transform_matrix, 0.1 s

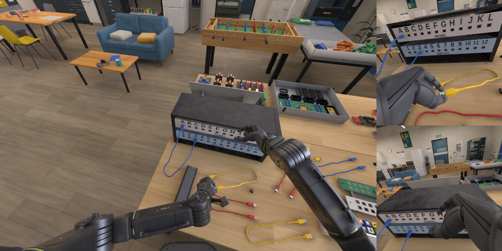R 491 -198 287, 38 65 -66, 86 -50 0, 17, tips 12 18 105, 13 60 105, 5 36 62, -8 34 55, -18 33 50. L 360 -116 79, 11 -52 -85, -98 -20 0, 1, tips 13 -30 104, 15 -49 105, 6 -38 53, -9 -36 47, -18 -35 43. Base. Head 0 48. Camera 131 -2 742, 67 0 -75, 0 -100 0
right matrix: 0.331 0.864 0.379 0.491 0.571 -0.503 0.649 -0.198 0.751 0.002 -0.660 0.287; gripper: 0.017; thumb: 0.012 0.018 0.105; index: 0.013 0.060 0.105; middle: 0.005 0.036 0.062; ring: -0.008 0.034 0.055; little: -0.018 0.033 0.050
left matrix: 0.168 -0.980 0.108 0.360 -0.831 -0.200 -0.519 -0.116 0.530 -0.002 -0.848 0.079; gripper: 0.001; thumb: 0.013 -0.030 0.104; index: 0.015 -0.049 0.105; middle: 0.006 -0.038 0.053; ring: -0.009 -0.036 0.047; little: -0.018 -0.035 0.043
base: 0.000 0.000 0.000
head: -0.001 0.839

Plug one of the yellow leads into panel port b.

right matrix: 0.138 0.977 0.160 0.474 0.645 -0.211 0.734 -0.174 0.752 0.001 -0.660 0.239; thumb: 0.012 0.019 0.105; little: -0.017 0.033 0.049
left matrix: 0.042 -0.999 0.027 0.346 -0.848 -0.050 -0.528 -0.115 0.529 -0.001 -0.849 0.093; gripper: 0.000; thumb: 0.016 -0.046 0.098; index: 0.016 -0.033 0.099; ring: -0.009 -0.035 0.047
